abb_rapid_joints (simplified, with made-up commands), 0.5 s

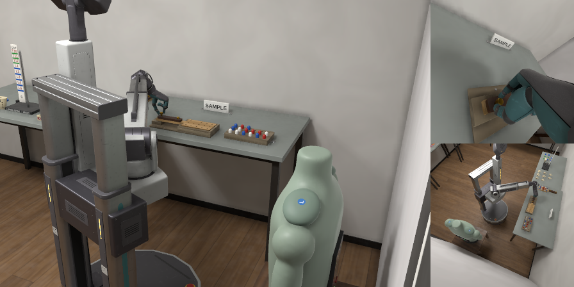R joints -49 98 138 -35 -87 72, 555 432 854, 0 0 -100, 91 -42 0, 0, tips 15 33 122, 16 62 122, 7 33 71, -8 29 65, -17 31 57. Torso joints 465. Base. Camera -931 -1347 1673, 67 62 -40, 69 -73 2
MoveAbsJ [-49.3,98.3,137.6,-35.3,-87.2,72.3], v10, fine, tool0;
g_MoveTo 0.0;
Set_thumb [15.3,32.7,121.5];
Set_index [16.3,62.3,122.0];
Set_middle [7.0,32.8,70.7];
Set_ring [-7.5,29.1,64.7];
Set_little [-17.3,30.7,57.1];
Set_torso [465.4];
Set_base [0.0,0.0,0.0];

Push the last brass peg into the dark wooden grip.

MoveAbsJ [-49.4,99.4,135.2,-35.3,-88.1,71.8], v30, fine, tool0;
g_MoveTo 4.1;
Set_thumb [15.4,30.0,121.5];
Set_index [15.5,64.2,122.0];
Set_middle [7.0,33.8,79.0];
Set_ring [-8.0,29.1,72.4];
Set_little [-17.4,31.2,64.8];
Set_base [0.1,0.0,0.0];
